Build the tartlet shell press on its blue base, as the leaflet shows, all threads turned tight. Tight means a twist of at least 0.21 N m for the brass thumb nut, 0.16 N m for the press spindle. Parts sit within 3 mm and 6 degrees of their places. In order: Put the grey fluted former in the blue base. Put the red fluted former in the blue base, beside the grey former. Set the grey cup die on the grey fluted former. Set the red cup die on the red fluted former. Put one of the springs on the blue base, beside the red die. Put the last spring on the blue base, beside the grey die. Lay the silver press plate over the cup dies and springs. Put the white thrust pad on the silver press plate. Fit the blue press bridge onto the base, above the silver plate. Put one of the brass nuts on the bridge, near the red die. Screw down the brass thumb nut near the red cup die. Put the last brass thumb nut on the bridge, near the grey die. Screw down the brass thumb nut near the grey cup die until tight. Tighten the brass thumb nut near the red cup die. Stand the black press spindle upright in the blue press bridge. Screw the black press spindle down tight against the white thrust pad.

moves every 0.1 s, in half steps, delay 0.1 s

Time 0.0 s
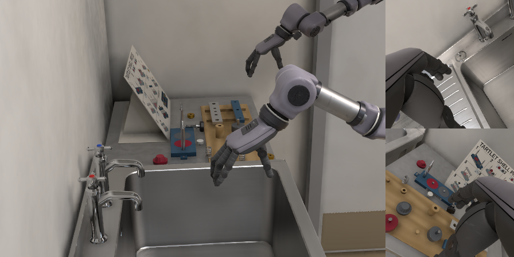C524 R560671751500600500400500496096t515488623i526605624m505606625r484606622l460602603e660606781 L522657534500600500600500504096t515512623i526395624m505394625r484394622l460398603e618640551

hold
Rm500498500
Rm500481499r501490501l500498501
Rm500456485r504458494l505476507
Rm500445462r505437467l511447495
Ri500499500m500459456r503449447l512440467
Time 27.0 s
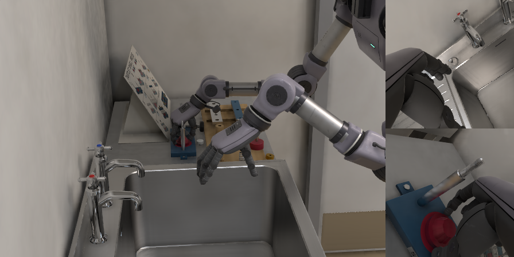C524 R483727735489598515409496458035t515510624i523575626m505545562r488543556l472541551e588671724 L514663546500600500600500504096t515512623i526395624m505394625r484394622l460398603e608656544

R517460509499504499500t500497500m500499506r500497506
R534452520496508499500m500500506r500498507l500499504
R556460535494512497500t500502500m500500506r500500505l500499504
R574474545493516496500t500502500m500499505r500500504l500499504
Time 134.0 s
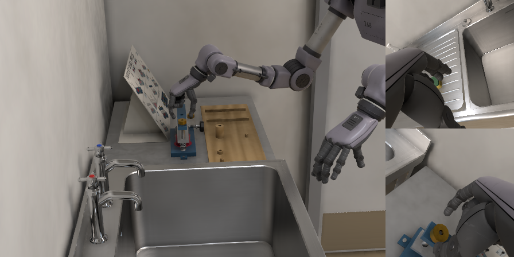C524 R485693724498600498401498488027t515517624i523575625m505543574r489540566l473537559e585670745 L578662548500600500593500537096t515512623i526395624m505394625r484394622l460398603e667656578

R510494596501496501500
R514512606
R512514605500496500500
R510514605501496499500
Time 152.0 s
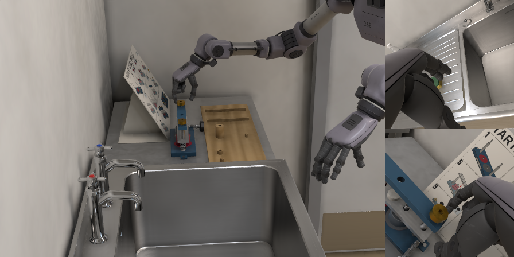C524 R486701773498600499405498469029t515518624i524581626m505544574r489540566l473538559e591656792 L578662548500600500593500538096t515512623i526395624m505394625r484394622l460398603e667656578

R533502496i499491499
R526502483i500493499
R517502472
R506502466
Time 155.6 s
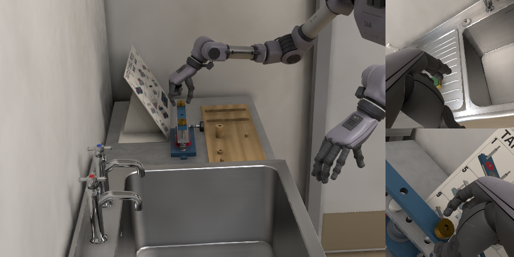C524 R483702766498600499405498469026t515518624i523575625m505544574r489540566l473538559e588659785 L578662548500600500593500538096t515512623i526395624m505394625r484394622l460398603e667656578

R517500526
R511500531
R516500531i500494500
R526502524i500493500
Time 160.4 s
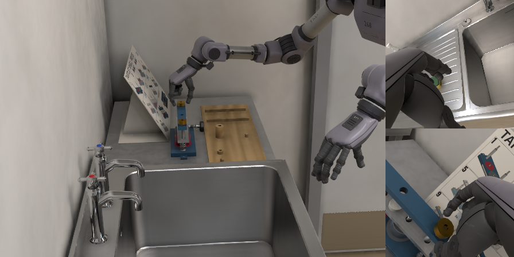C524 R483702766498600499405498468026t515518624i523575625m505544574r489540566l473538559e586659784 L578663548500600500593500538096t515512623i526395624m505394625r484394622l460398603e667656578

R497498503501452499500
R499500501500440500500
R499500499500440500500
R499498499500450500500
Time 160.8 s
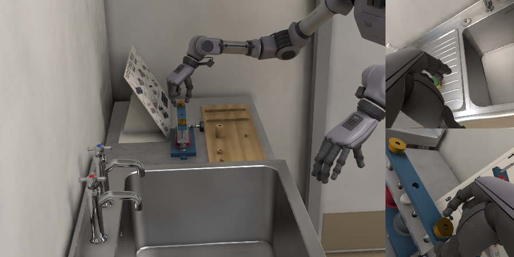C524 R482702766499600499424498435026t515518624i523575625m505544574r489540566l473538559e579654784 L578663548500600500593500538096t515512623i526395624m505394625r484394622l460398603e667656578

R499498499500468500500
R500500500
hold
hold
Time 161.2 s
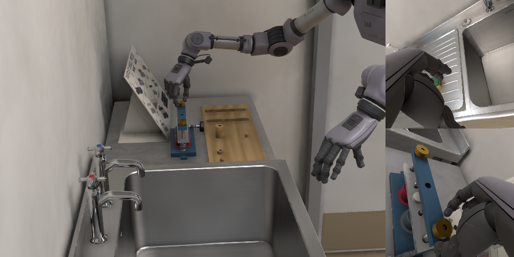C524 R482702766499600499438499421026t515518624i523575625m505544574r489540566l473538559e576652783 L578663548500600500593500538096t515512623i526395624m505394625r484394622l460398603e667656578

Rt500501500i500499500
Rt500504500i500496500
Ri500496500
Rt500504500i500495500
Rt500503500i500496500
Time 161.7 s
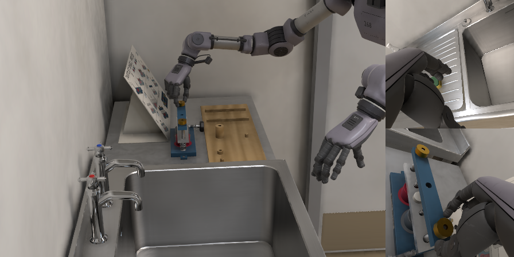C524 R482702766499600499438499422021t515522624i523571625m505544574r489540566l473538559e576652783 L578663548500600500593500538096t515512623i526395624m505394625r484394622l460398603e667656578

Rt500503500i500496500
Rt500503500i500496500
Rt500503500i500495500
Rt500503500i500501500
Rt499500500i500498499
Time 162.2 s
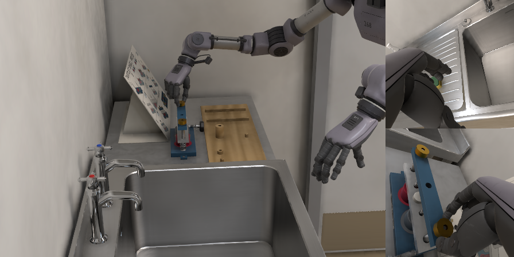C524 R482702766499600499438499422015t515526624i522567625m505544574r489540566l473538559e576652783 L578663548500600500593500538096t515512623i526395624m505394625r484394622l460398603e667656578

Rt501516496i499482494m500500498r500500499l500500499
Rt503529490i498469487m500500497r500500497l500500497
Rt503531488i497469486m500500497
Rt504528490i498472488m500500497r500500497
Rt505528489m500500497r500500497l500500498
Rt506532487i497468484m500500497l500500498
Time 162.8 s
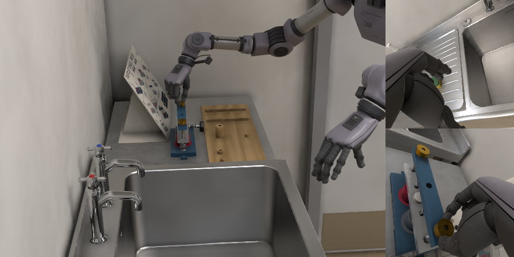C524 R482702766499600499438499422011t513528624i522564625m505544570r489540562l473538556e576652783 L578663548500600500593500538096t515512623i526395624m505394625r484394622l460398603e667656578

Rt507536484i497464481m500500497r500500497l500500498
R499498501500502500500t508541480i497459476m500500497l500501498
R499498501500512500500m500500497r500501497l500501498
R499498501500522500500m500500497l500501498
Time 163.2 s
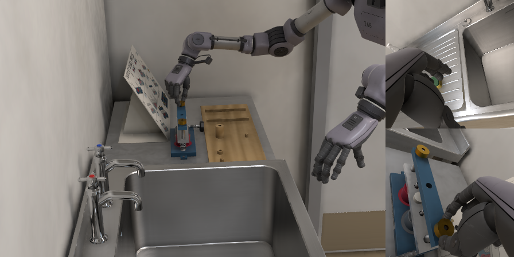C524 R482702766499600499436499423010t512529623i522564625m505544566r489540559l473538553e577652783 L578663548500600500593500538096t515512623i526395624m505394625r484394622l460398603e667656578

R499498501499530501500t510540480m500500497r500501498l500501498
R499498501499534501500
R499498501501534501500
R499498501501534501500i497459475m500501499r500502499l500501499
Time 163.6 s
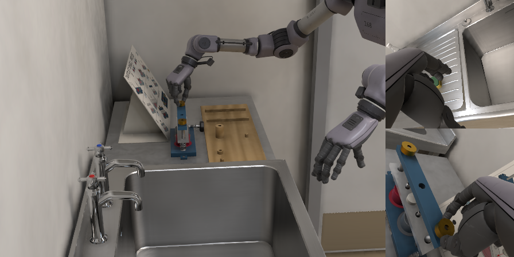C524 R483702766499600498421498439009t511530623i522564625m505544563r488542556l472539551e583656785 L578663548500600500593500538096t515512623i526395624m505394625r484394622l460398603e667656578

R499498501500534500500
R497498503500534500500
R499498501500534500500t511534485i497464481
R499498501500534500500t511533486i497466483
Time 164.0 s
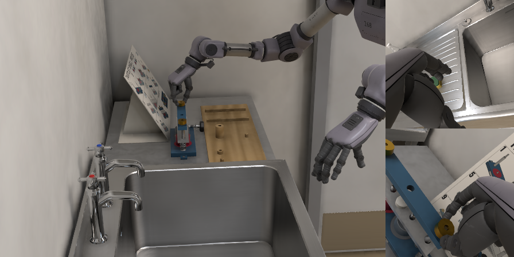C524 R483702766498600499408498462010t511529623i522564625m505545562r488543556l472540550e586659784 L578662548500600500593500538096t515512623i526395624m505394625r484394622l460398603e667656578

R499498501501534501500t511532486
R500498503501534501500t509525491i498473489m500501499r500500499
R500498500500534500500t507519494i498479492
R500500500501534499500t507521493i498476490
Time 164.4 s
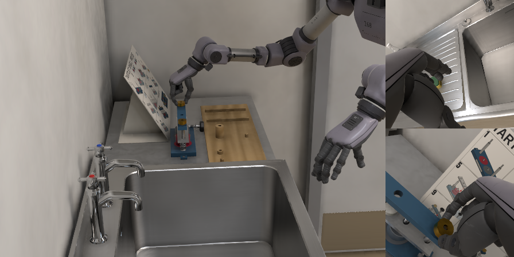C524 R483702766498600499401498487012t514528624i522565626m505546562r488543555l472540550e588663780 L578663548500600500593500538096t515512623i526395624m505394625r484394622l460398603e667656578

R500500500501534499500t508526491i498472488m500499501r500500501
R500500500500534500500t508530488i498469485
R500500500500526500500t509535485i497465482
R500498500500516500500t510539482i497462479
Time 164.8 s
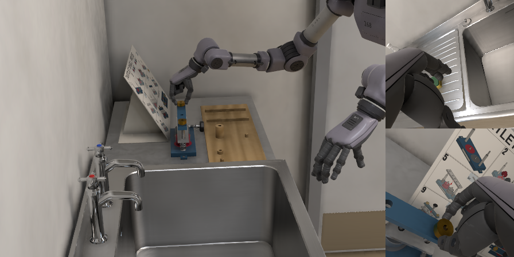C524 R483702766498600500400498509012t513528624i522564625m505545562r488543555l472540550e588665775 L578662548500600500593500538096t515512623i526395624m505394625r484394622l460398603e667656578

R501498501500512500500t511542479i497459475
R501500501500512500500
R500498503500512500500
R500498503501512499500t513541479
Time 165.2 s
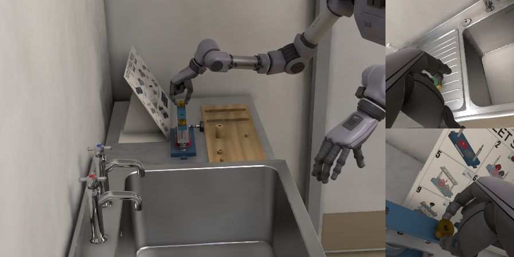C524 R483702766498600500402498520010t511529623i522564625m505545563r488543556l472540550e588666773 L578662548500600500593500538096t515512623i526395624m505394625r484394622l460398603e667656578

R500498503501512499500
R500498503500514500500
R500498503501514501500
R499500501500496500500t515541479
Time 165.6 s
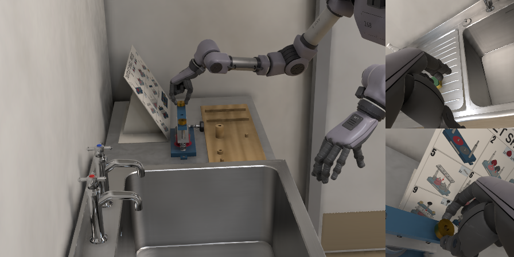C524 R483702766498600500404498529010t510529623i522564625m505545563r488543556l472540550e588667770 L578662548500600500593500538096t515512623i526395624m505394625r484394622l460398603e667656578

hold
hold
hold
hold
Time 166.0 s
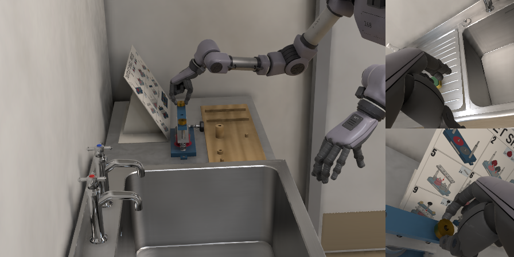C524 R483702766498600500403498526011t511528624i522564625m505545563r488543556l472540550e588667771 L578663548500600500593500538096t515512623i526395624m505394625r484394622l460398603e667656578

Rt511530488i497469485
Rt503509498i499490497
Rt500499500i500501500
R501500501
R501498501t501500500i500501500
R501494501
R500482500t501498500i500502500
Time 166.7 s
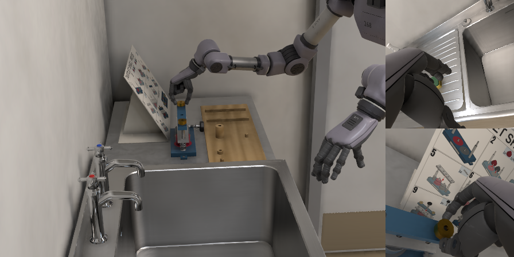C524 R483702766498600500404498526015t511526624i522567626m505545563r488543556l472540550e588666771 L578663548500600500593500538096t515512623i526395624m505394625r484394622l460398603e667656578

R499472496t502493500i501506500m500499504r500498503l500499503
R500460477500498500500t503491500i501510500m500498507r500499505l500499504
R502456456500492500500t503494500i501507500m500498507r500499505l500499505
R503472431500486500500i500502500m500500506r500499505l500499505
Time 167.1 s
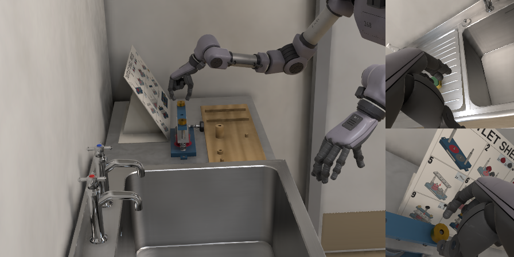C524 R483695763498600500403498525025t513519624i523574626m505543568r488542559l472539554e586666770 L578663548500600500593500538096t515512623i526395624m505394625r484394622l460398603e667656578

R503490411501484499500m500501505r500499505l500499504
R503498400500482500500r500498504l500499503
R503500397500480500500l500499502
R503502402500482500500m500500501
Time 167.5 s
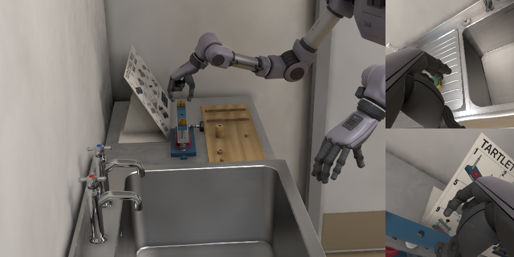C524 R484692743498600500401498512026t515518624i523575626m505544574r489540565l473538558e585670753 L578662548500600500593500538096t515512623i526395624m505394625r484394622l460398603e667656578

R502506407500482500500
R501524424500486500500
R502542448500490500500
R503544475
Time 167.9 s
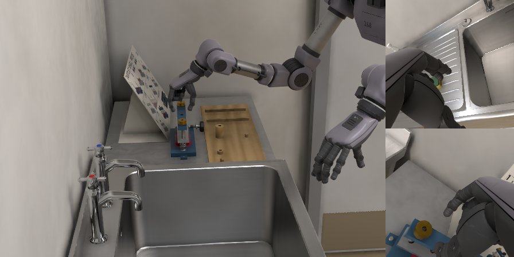C524 R484696724498600500400498500026t515518624i523575626m505544574r489540566l473537559e586671739 L578662548500600500593500538096t515512623i526395624m505394625r484394622l460398603e667656578

R502534493
R499520501
R499506501
hold
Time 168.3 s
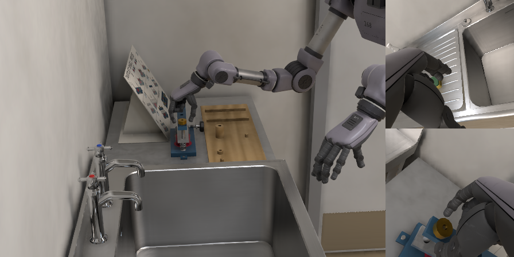C524 R484702723498600500400498499026t515518624i523575626m505544574r489540566l473537559e588672739 L578663548500600500593500538096t515512623i526395624m505394625r484394622l460398603e667656578

hold
Rt500503501i499496500
R501500499t500504501i499495500
Rt500504500i499495500
Rt500505500i499494500
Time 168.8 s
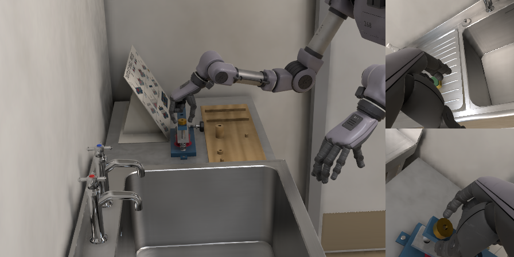C524 R485702722498600500400498499021t515521625i523570626m505544574r489540566l473537559e588672739 L578663548500600500593500538096t515512623i526395624m505394625r484394622l460398603e667656578

Rt500505500i499494500
Rt500505500i499494500
Rt500505500i500500499
Rt501508498i499490497
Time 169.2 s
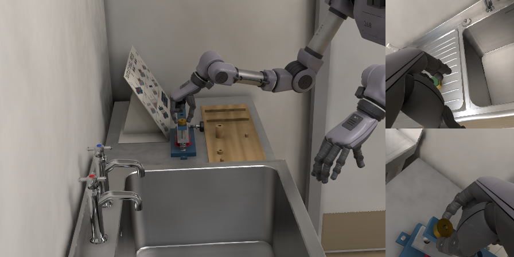C524 R485702722498600500400498499013t515527624i522567626m505544574r489540566l473537559e588672739 L578663548500600500593500538096t515512623i526395624m505394625r484394622l460398603e667656578

Rt503524492i498474490m500500497r500501498l500500498
Rt504532487i497465484r500500497
Rt503524492i498473489m500500497r500500497l500500497
Rt504519494i498478492m500500497r500500497
Rt505523492i498474489m500500497r500500497l500500498
Rt506528489i498470486m500500497r500500497l500500498
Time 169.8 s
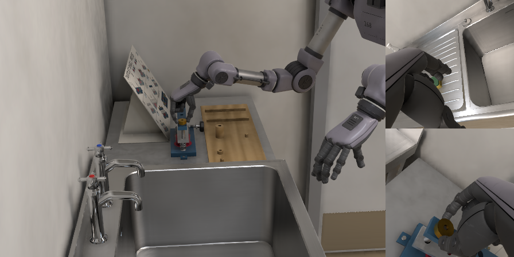C524 R484702722498600500400498499011t513528624i522565626m505544570r489540562l473537556e588672738 L578662548500600500593500538096t515512623i526395624m505394625r484394622l460398603e667656578

Rt505524492i498474489m500500497r500501497l500500498
R500500500500506500500t506530488i497468485m500500497r500501497l500501498
R501500501500516500500t506525491i498472488m500500497l500501498
R501498501500526500500t506530488i497468485m500500497r500501498l500501498
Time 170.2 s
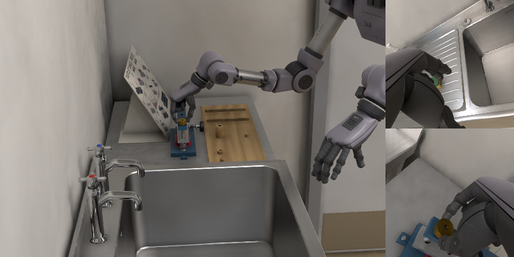C524 R485702722498600500400498503011t513528624i522565625m505544566r488541558l473538554e588672737 L578662548500600500593500538096t515512623i526395624m505394625r484394622l460398603e667656578

R501498501500532500500t508534485i497464481l500501498
R501500501500534500500t508538482i497461478m500501498r500501499
R501500501501534499500t509541479i496458474r500501499l500501499
R500498503501534499500l500501499
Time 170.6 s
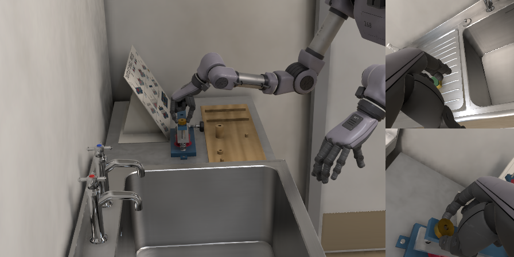C524 R485702722498600500404498526010t511529624i522565625m505544563r488542556l472539551e587671732 L578662548500600500593500538096t515512623i526395624m505394625r484394622l460398603e667656578

R500498503500534500500t512540480
R501498504500536500500
R501498504501536499500
R500498503501528499500
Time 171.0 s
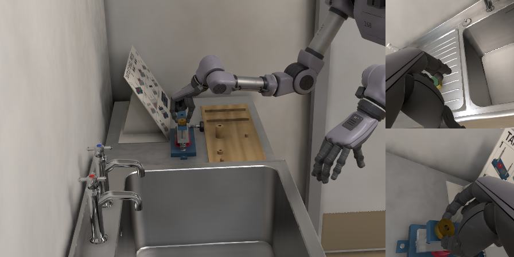C524 R485702722498600500412498548010t509530623i522565625m505545563r488543556l472540551e586670728 L578662548500600500593500538096t515512623i526395624m505394625r484394622l460398603e667656578

R501498504500520500500
R503498503500516500500t515540479
R500498497500512500500t514536482i497461478
R496498490500510500500t513535482i497462478
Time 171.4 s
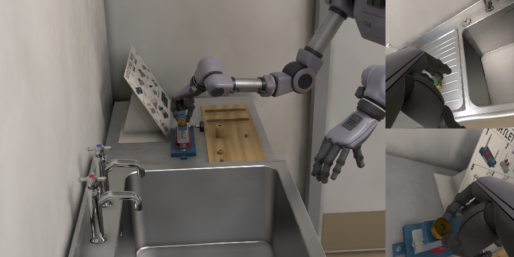C524 R485702724498600501422498562006t510533623i522562624m505545563r488543555l472540551e584668725 L578663548500600500593500537096t515512623i526395624m505394625r484394622l460398603e667656578

R496498490499510501500t514537481i497460476
R497498491497516500500
R497498491499526499500t515537480
R496498490499532501500
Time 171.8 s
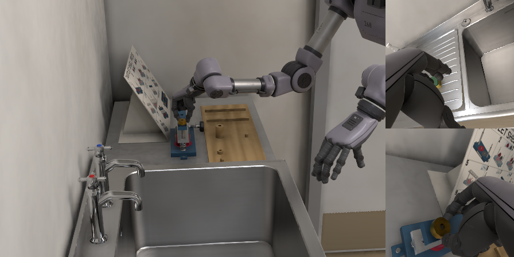C524 R486702724499600502430498571005t510533622i522562624m505545563r488543555l472540551e582666723 L578663548500600500593500537096t515512623i526395624m505394625r484394622l460398603e667656578

R495498489499534501500
R495496489497528500500
R494496491497520500500
R496496490499514501500t512534482i497462477
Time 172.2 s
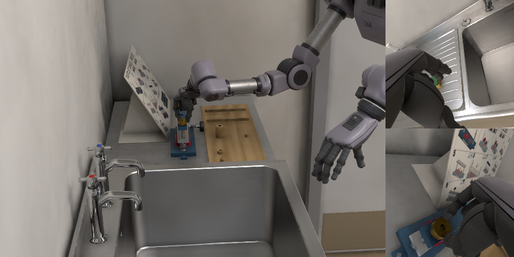C524 R486702723499600502446497584004t507535622i522562624m505545563r488543555l472540551e579663720 L578663548500600500593500538096t515512623i526395624m505394625r484394622l460398603e667656578

R490496484499510501500t511534482i497462477
R489496477497510500500t505517491i497467478
R496494476496510501500t505512494i497468479
R496496476496514501500t506512493i497467477
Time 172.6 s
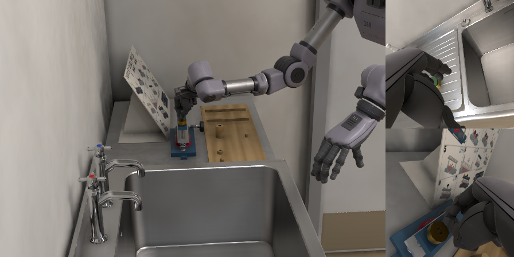C524 R486702725499600504457496590000t513557613i521552622m505545563r488543555l472540551e576660720 L578663549500600500593500537096t515512623i526395624m505394625r484394622l460398603e667656578

R496496476496518501500t506514492i497466476
Ri497466476
hold
R499500493500500500500i497465476
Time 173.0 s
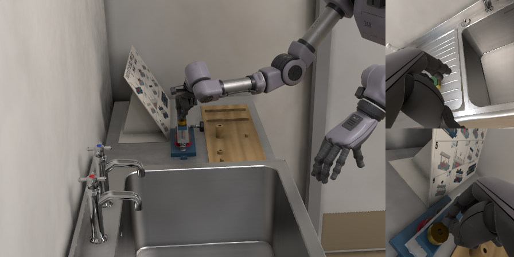C524 R486702725499600504466496594000t512558614i521552623m505545563r488543555l472540551e574659718 L578663549500600500593500537096t515512623i526395624m505394625r484394622l460398603e667656578

hold
Rt507514490
Rt506515489
Rt506515488i498468478
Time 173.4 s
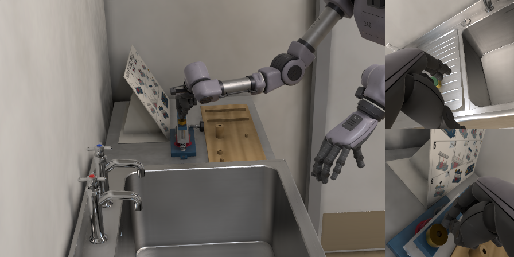C524 R486702726499600505467495594000t512557614i521548622m505546563r488543555l472540551e574659719 L578663548500600500593500538096t515512623i526395624m505394625r484394622l460398603e667656578

Rt506514489i498470479m500500499l500501500
Rt504507495i498476486m500501498r500501498l500501498
R500500494500500500500t503500499i498483491m500501498
Rt502494503i499490496m500501498r500501498l500501498
Rt502488505i500499500m500501498r500501498l500501498
Rt501484506i500505503m500499499r500501499l500501500
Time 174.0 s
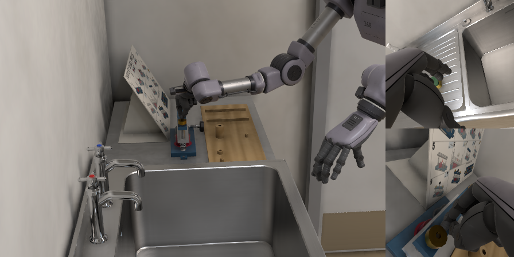C524 R485702726499600505467494594000t511552616i520548623m505547560r488544554l472541548e574659719 L578663548500600500593500538096t515512623i526395624m505394625r484394622l460398603e667656578

Rt501485505i500505503m500498502r500499502l500499503
Rm500498505r500499504l501498505
Rt501491503m500498506r500498505
Rt502493503i500498499m500499505r500499504l500498503
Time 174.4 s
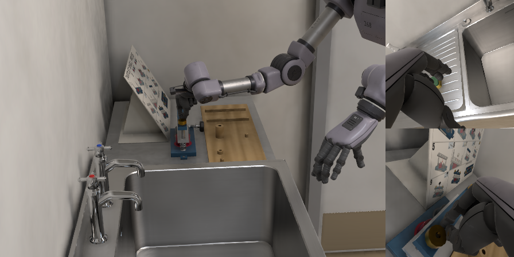C524 R486702727499600505467494594000t511545618i521553626m505545563r488542556l472540552e574659719 L578663548500600500593500538096t515512623i526395624m505394625r484394622l460398603e667656578

R500500497500500500500t502494504r500499503l500499502
Ri500498499
Rt502495503m500500501l500500501
Rr500500501
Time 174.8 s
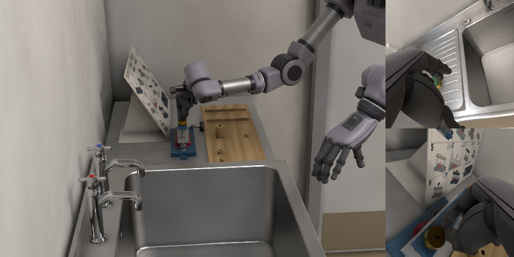C524 R486701727498600506468494594000t512544620i521551626m505544568r488541560l473539554e574659719 L578663548500600500593500538096t515512623i526395624m505394625r484394622l460398603e667656578

hold
Rt502492502i500503500m500500501r500500501l500499501
Rt501483504i501514502m500500504r500499503l500499503
Rt500474503i502523501m500500506r500499505l500499504
Rt501472503i502522500r500499505l500499504
Rt502470503m500500503
